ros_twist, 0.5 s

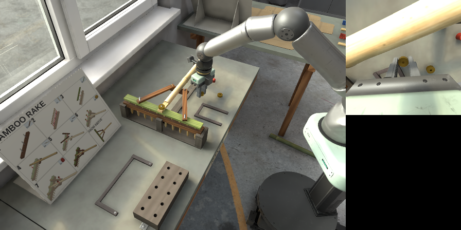R 532 -313 40, 0 0 -100, -77 -64 0, 25. Camera 743 625 878, -6 -69 -72, -100 8 0

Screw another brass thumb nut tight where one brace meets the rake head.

twist: {linear: {x: 0.042, y: 0.085, z: 0.119}, angular: {x: 0.00, y: 0.01, z: 0.69}}
gripper: {position: 0.000}
